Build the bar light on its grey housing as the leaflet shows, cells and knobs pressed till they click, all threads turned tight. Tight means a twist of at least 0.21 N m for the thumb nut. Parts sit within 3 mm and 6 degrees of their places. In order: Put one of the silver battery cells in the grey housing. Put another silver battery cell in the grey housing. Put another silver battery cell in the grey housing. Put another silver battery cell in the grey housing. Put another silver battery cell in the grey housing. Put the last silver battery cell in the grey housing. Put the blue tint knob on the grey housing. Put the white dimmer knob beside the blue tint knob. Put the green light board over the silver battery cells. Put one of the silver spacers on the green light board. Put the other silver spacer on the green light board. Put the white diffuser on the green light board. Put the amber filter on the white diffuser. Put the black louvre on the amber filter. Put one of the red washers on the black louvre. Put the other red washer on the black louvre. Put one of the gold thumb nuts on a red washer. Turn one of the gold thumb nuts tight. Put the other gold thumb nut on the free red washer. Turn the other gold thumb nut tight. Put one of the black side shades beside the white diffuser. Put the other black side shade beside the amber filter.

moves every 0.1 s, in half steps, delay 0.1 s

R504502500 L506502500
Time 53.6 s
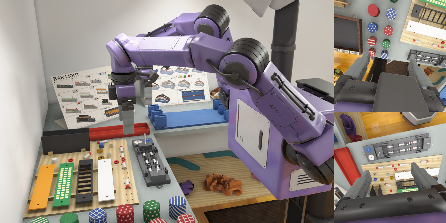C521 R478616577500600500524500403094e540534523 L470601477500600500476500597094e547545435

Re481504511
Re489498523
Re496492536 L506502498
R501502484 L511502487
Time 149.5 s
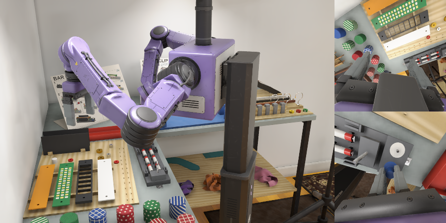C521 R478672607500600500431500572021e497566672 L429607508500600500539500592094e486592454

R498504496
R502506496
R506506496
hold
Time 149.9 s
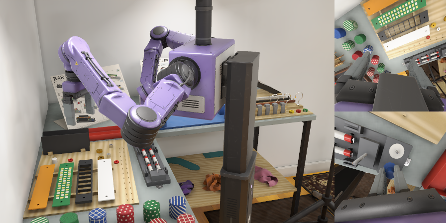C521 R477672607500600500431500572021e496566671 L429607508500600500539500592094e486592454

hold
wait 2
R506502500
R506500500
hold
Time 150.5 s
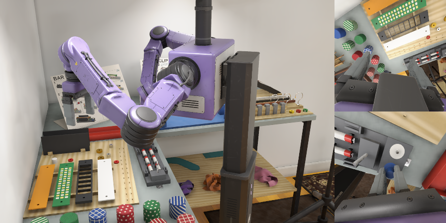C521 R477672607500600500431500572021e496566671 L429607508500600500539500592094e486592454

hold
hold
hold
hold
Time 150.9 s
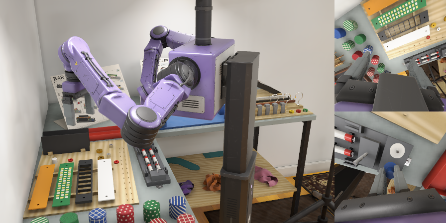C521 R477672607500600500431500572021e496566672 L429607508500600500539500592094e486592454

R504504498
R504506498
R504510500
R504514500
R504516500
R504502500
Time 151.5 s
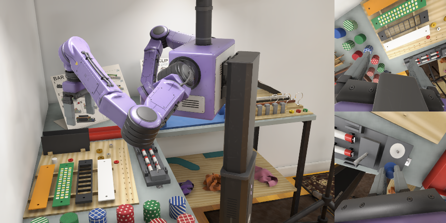C521 R477672607499600500431500572021e496566671 L429607508500600500539500592094e486592454

hold
hold
hold
hold
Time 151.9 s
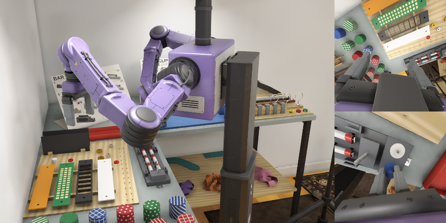C521 R477672607500600500431500572021e496566671 L429607508500600500539500592094e486592454

hold
R500504498502500500500
R498504496
hold
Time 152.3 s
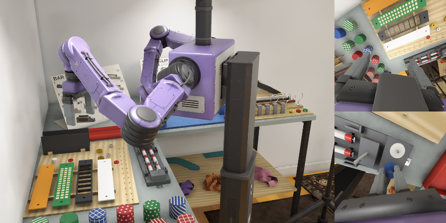C521 R477672607500600500431500572021e496566671 L429607508500600500539500592094e486592454

R502504494
R508504496
R512504497
R512504501
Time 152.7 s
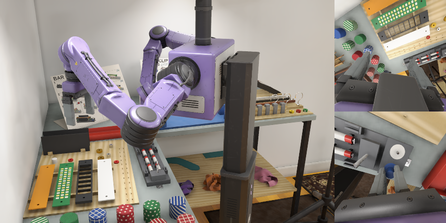C521 R477672606499600501431499572021e496566670 L429607508500600500539500592094e486592454

R514504503
R512504507
R508504508
R506504506
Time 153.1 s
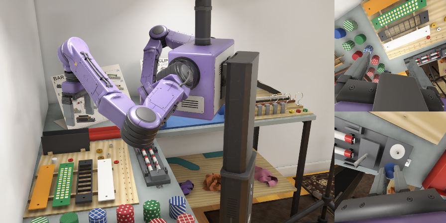C521 R477672607499600500431499572021e496565671 L429608508500600500539500592094e486592454

R502504504
R500504502
R500504500
R502504498
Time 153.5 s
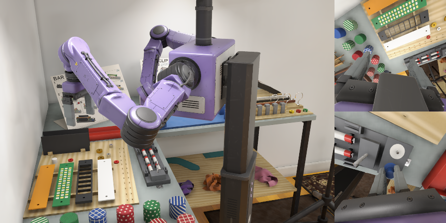C521 R477672607500600500431500572021e496566671 L429607508500600501539499592094e486592454

R506502500
R508502502
hold
hold
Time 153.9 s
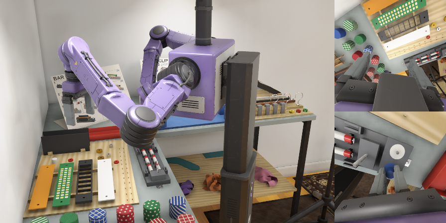C521 R477672607500600500431500572021e496566671 L429607508500600500539500592094e486591454

hold
hold
R508506500
R508510500
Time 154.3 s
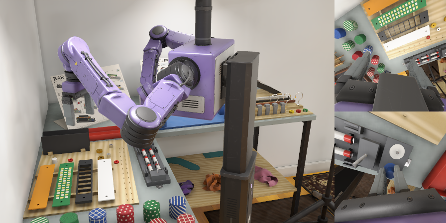C521 R477672607500600500431500572021e496566670 L429607508500600500539500592094e486592454

R508512500
hold
hold
hold
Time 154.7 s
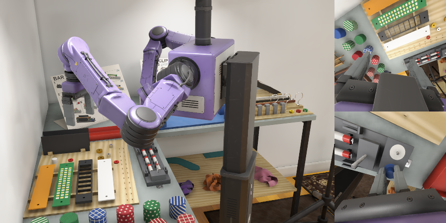C521 R477673607500600500431500572021e496566670 L429607508500600500539500592094e486592454

hold
R508506500
R508512500
R508514500
R508516500
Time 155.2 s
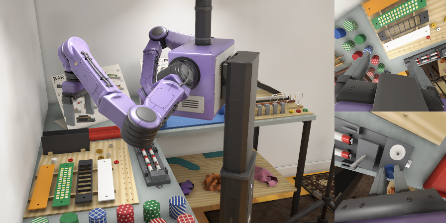C521 R477674607500600500431499572021e495567670 L429607508500600500539500592094e486592454

R508520500
R508524500
hold
hold
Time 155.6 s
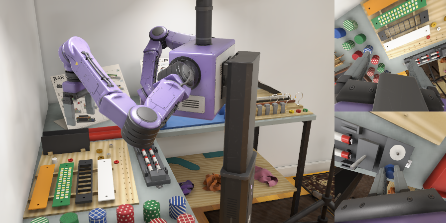C521 R477674607499600501431499572021e495567670 L429607508500600501539500592094e486592454

R508516500
R508510500
R508508500
Re501518510
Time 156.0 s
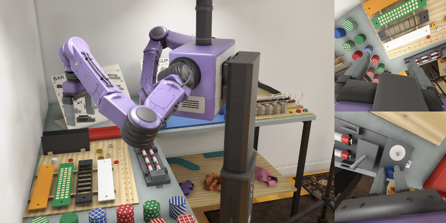C521 R477674607499600501431499572021e495567670 L429607508500600500539500592094e486592454

hold
hold
hold
hold
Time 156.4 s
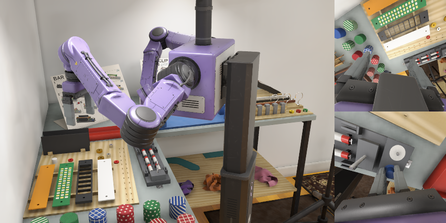C521 R477674607499600500431499572021e495568671 L429607508500600500539500592094e486592454

R504502500500500500500
hold
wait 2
R504502500500500500511 L510498497500500500460
L510498497500500500460
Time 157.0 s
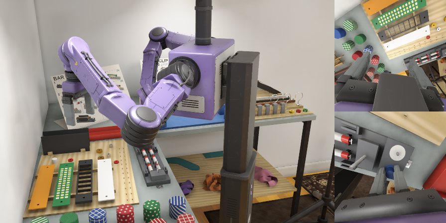C521 R477674607499600500431499572021e495567670 L429607508500600500539500592089e486592454

L510498497500500500461
hold
hold
hold
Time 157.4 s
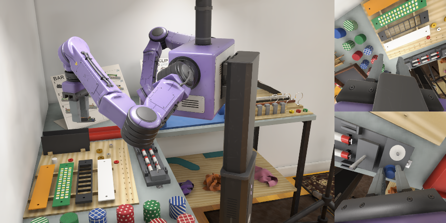C521 R477674607500600500431499572032e495567670 L429607508500600500538500592034e486592454

R506494502 L506502502
R509474513500504500500 L497516516500502500500
R516452531500512500500 L482532533e459458510
R523432559500524500500 L467552552500504500500e449428513
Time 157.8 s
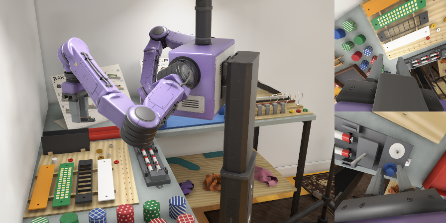C521 R477672608500600500431499573032e496566671 L428609509500600500539500592034e486592455

R531424586500536500500 L452566567500504500500
R534422606500544500500e601446592 L444576579
R538426616500548500500e619454595 L439580583500504502500
R539428620500550500500e631464587 L437580583
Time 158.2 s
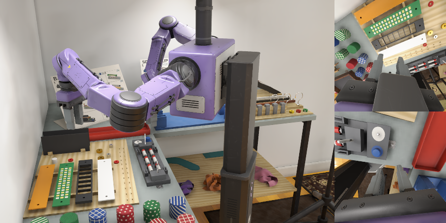C521 R482659621499600500447499585032e507556682 L419620520501600500540500592034e478581457

R541430620500550498500e640472578 L437580583502506504500
R542430618500550498500e647484566 L439582581e400420599
R542428614502550498500e653500557 L440582579504506502500e398446609
R542426614502550498500 L442582579
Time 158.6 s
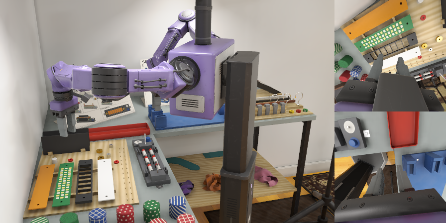C521 R487647641500600500474500596032e532550697 L408633534501600499542501591034e466564466

R542428616502550498500 L441582583502504502500
R543428623502550498500 L441582585502504502500
R547428625500550498500e631584517 L441582585502506502500
R549428621500550498500e612624512 L441582585e425542634
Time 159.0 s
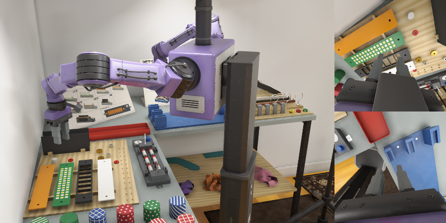C521 R493634660499600500502500600032e562555704 L397647547501600499545500590034e452560483

R550428617500548496500e582636503 L441582583502504502500e433558631
R550430619500550496500 L443582581502504502500
R549430621502550496500 L446578575
R547428621502550496500e520516493 L456566564502504502500
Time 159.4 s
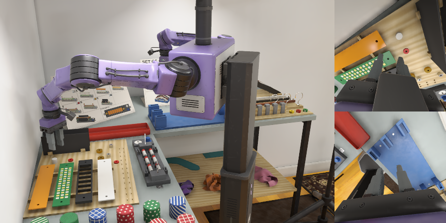C521 R499622680499600499530501596032e581582704 L386660560501600499547500588034e442566501

R546428617502548496500 L469548550
R544434607500544498500 L486528529
R537444584500536498500
R527464552500524498500
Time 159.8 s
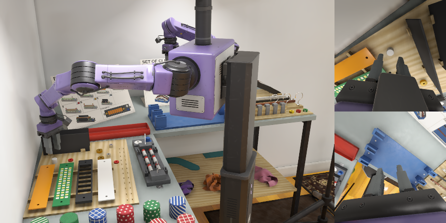C521 R505611699499600499554501584032e586588702 L380667568500600500548500588034e439573514

hold
R510494505502504498500
hold
hold
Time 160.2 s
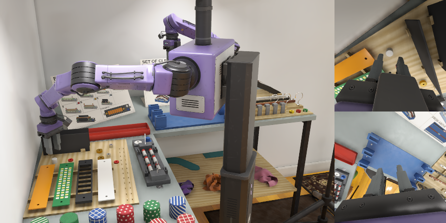C521 R506607703500600500560500580032e587588702 L380668568500600500548500588034e439574515

hold
hold
L506500496
hold
L506500496
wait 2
L504518496498500500500
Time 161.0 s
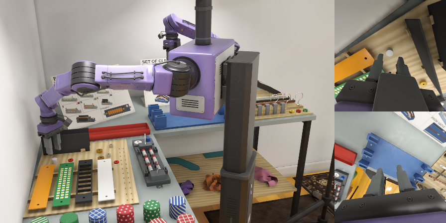C521 R506608703500600501560499580032e587588702 L381668568500600500548500588034e439574514

L504536494
L504552494
L504552494
L504542496
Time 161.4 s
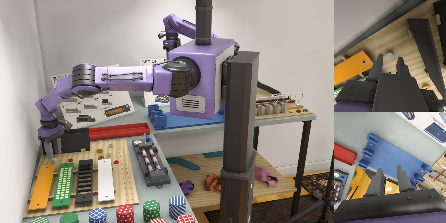C521 R506608704500600501560499580032e587588702 L381674568500600499548500588034e438576516

L506530496
L506516498
hold
hold
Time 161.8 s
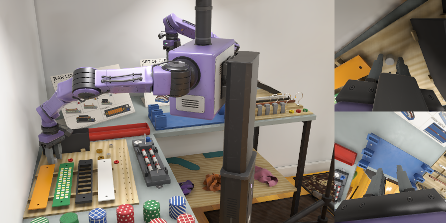C521 R506608704500600501560499580032e587588702 L381679568500600500548500588034e438580518

hold
L504498496500500500466
hold
hold
hold
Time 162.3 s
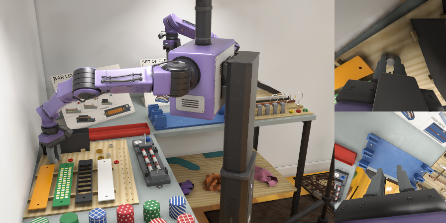C521 R506608704500600501560499580032e587588702 L381679568501600500548500588021e438580518

hold
L504492496
L506482498
L516468503e499504512
L530458508e500494502
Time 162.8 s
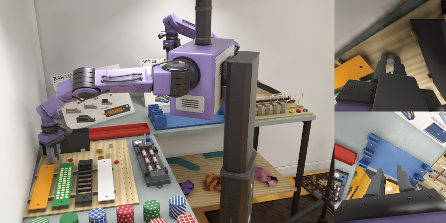C521 R506608704500600501560499580032e587588702 L381677568501600500548500588021e438579518

L551458519e502482500
L575466528
L594478537500502500500
L606486542
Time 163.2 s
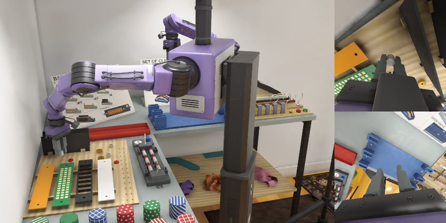C521 R506608703500600501560499580032e587588702 L389671572500600500548500588021e439574514

L612494544500502500500
L616496544e501484526
L614498544e498492534
L610498542500502500500e498494538
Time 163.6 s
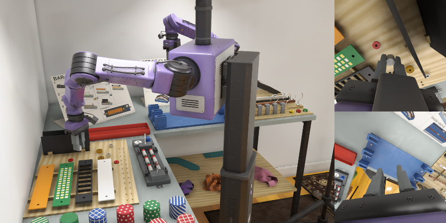C521 R506608704500600500560499580032e587588702 L407670579500600500549500587021e440566514

L594498535e498496538
L577498528e498500534
L547498517
L526500507
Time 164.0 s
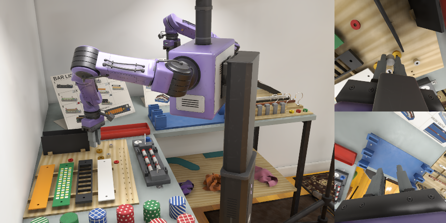C521 R506608704500600501560499580032e587588702 L422669585500600500550500587021e440563518

hold
hold
hold
hold
L502500500
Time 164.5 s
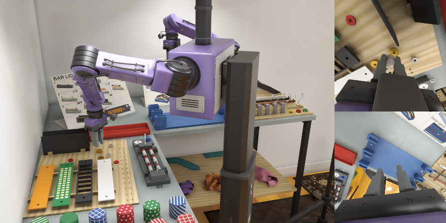C521 R506608704500600501560499580032e587588702 L423669586500600500550500587021e440562519

B500500502
R504498496 L502500502 B500500504
R500498494498498500500 L504500504500502500500 B500500507
R498498494 L504502506 B500500509
R496500492500496500500 L504502508 B500500511
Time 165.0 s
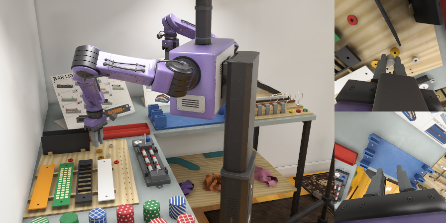C521 R504608703500600500559500581032e586587702 L423669585500600500549500587021e441562518

R498500492 L505502512500504500500 B500500512
R498500492 L507500518 B500500514
R500498494500498500500 L507500522500506502500 B500500515
R500498494 L507500526500506502500 B500500517
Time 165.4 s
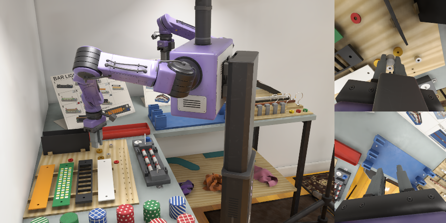C521 R498608700500600501555499584032e580586704 L423669583500600500548500588021e442563517

R498498494498498500500 L506502528500508502500 B500500519
R498498494498498500500 L506502532500508500500 B500500521
R500500494 L506500536500508500500 B500500521
R502500494500498500500 L506500540500510500500e494532540 B500500522
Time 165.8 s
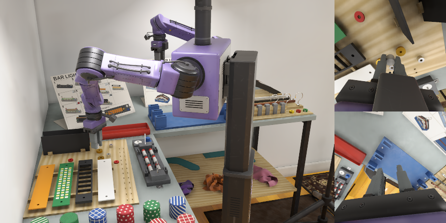C521 R489608696500600500549500587032e572584706 L423669581500600500546500589021e445563515

R504500494500498500500 L508500544500510500500 B500500523
R502498494 L508500544500510500500 B500500524
L507500546500510500500 B500500525
R502498496 L507500548500512502500 B500500525
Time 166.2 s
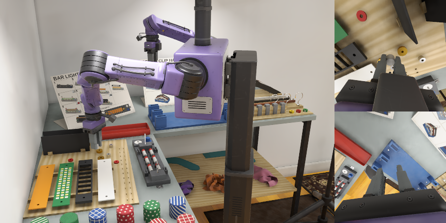C521 R480608691500600500542500591032e562584707 L423669580500600500546500589021e448565514

R504500498500498500500 L507502550500512502500 B500500525
L509500553500512502500 B500500525
L509500555502512500500e495536548 B500500525
R506500498 L507500554502512500500e498534544 B500500525
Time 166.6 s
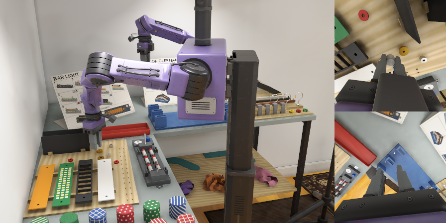C521 R471608686500600501535499594032e551583708 L423669579500600499545501589021e452566514

R506500498 L507502552500512500500e497538546 B500500524
L507502552500512500500 B500500524
R508500500 L505500550500512500500 B499500523
R508500502 L505500550500512500500 B499500522
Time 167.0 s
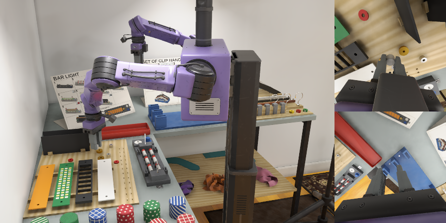C521 R463608680500600501528500596032e541582707 L423669579500600500545500589021e456570514

R510500505500502500500 L505500550500512502500 B500500520
R510500505 L505500548500512502500 B500500519
R508500504 L505502546500510502500 B500500517
R508502504 L506502542502510500500 B500500516
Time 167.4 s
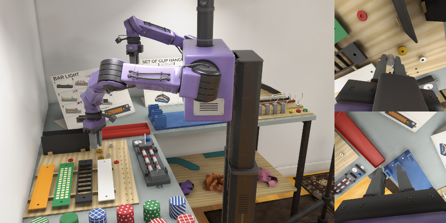C521 R458607675500600501523500597032e533582707 L423669580500600499546501589021e459572516

R508500506500502500500 L504502540502508500500 B500500514
R506502506 L502502536500508500500e502526530 B499500513
R506500506 L502502532500506500500 B499500511
R508502506500502500500 L504502530500506500500 B500500509
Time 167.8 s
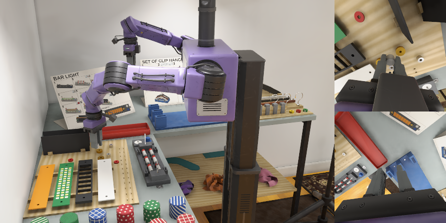C521 R455607672500600501520499598032e527582706 L423669582500600500547500588021e462574517

R510502509500504500500 L503500526500506500500 B500500506
R510502509 L503500522500506500500 B500500504
R509500511 L503500518
R510500509500502500500 L501500514500504500500
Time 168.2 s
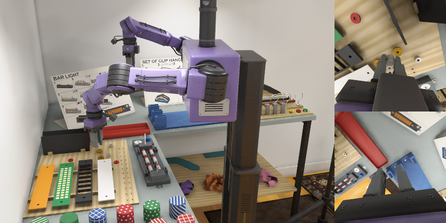C521 R454608672500600501520499598032e525583705 L423669584500600500548500588021e463577520

R508500506 L501500510
R508500506500502500500 L502500508
hold
hold
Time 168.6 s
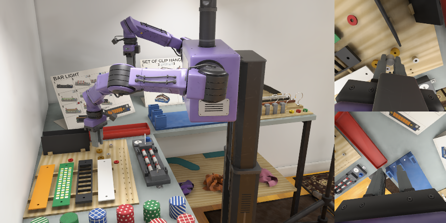C521 R455608673500600501521500598032e526585705 L423669586500600500550500587021e464578521

hold
hold
L522496507
L543494516
L572490530
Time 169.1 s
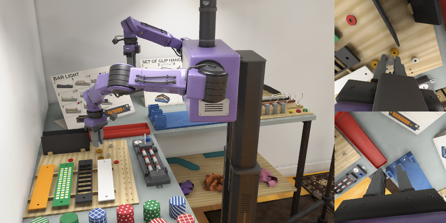C521 R455608673500600500521500598032e526585705 L424669586500600500550500587021e464577522

L594486539500502500500e503470512
L608484546
L614484548
L616484548500502498500e512466533
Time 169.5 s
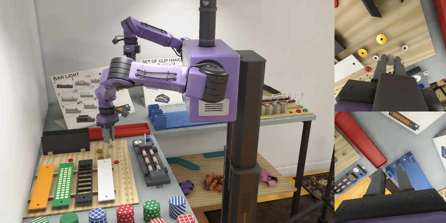C521 R455608673500600500521500598032e527585705 L437667592499600500550500586021e464572523

L616486546e514470537
L610494544e514482539
L598504539500502500500e514490541
L574520530e510506537
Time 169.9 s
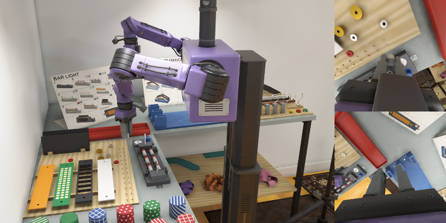C521 R455608673500600500521500598032e526585705 L458665601500600500551500586021e467566531

L549530521500502500500e505522526
L528528510e499526512
hold
hold
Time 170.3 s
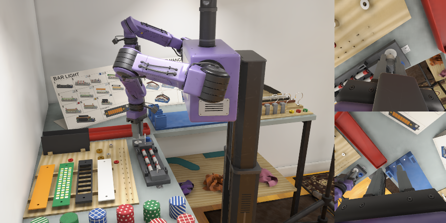C521 R455608673500600500521500598032e526585705 L466669604500600499552500586021e468568534

hold
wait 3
L500498500
hold
hold
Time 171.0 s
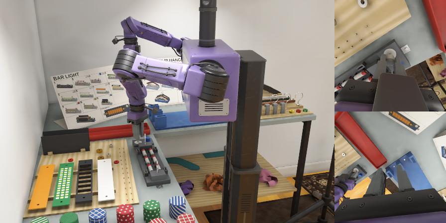C521 R455608673500600500521500598032e527585705 L466670604500600500552500586021e468569534

L500500498
hold
hold
L502500500
